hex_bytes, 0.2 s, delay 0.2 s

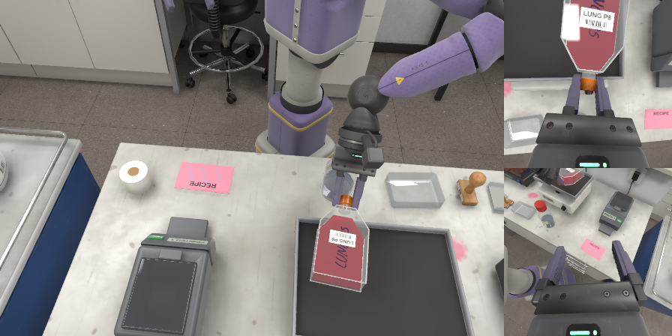R -115 391 692, 32 45 -83, -87 -20 -45, 68. L 160 560 363, -14 77 -62, -98 -1 22, 20. Camera 733, 0 79 61, 100 0 0

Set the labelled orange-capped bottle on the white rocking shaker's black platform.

8028018058008008000008716E88B68487EF787D13
